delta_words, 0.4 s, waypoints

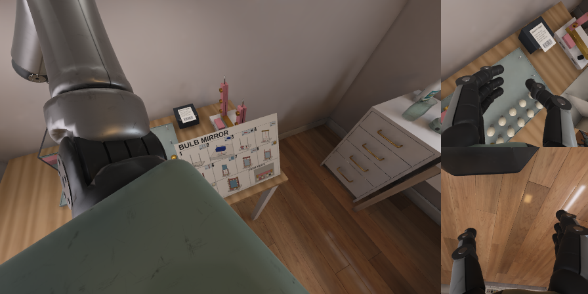R 263 1115 -312, 8 99 -9, 73 1 69, 126, tips 0 -79 143, 23 77 145, 0 78 144, -23 78 145. L -399 488 581, 30 85 44, 93 -15 -34, 38, tips 0 29 145, 23 -27 147, 0 -27 147, -23 -27 147. Base. Head 49 53. Camera 1486, 0 80 60, 100 0 0

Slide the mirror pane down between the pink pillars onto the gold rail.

R right 0 tipaway 0t500499499i500500500m500500500r500500500 L left 141 up 46 near 15 tipnear 16 ccw 6 tipleft 3 close 1t500500500i500500500m500500501r500500501 B500500500 E500500
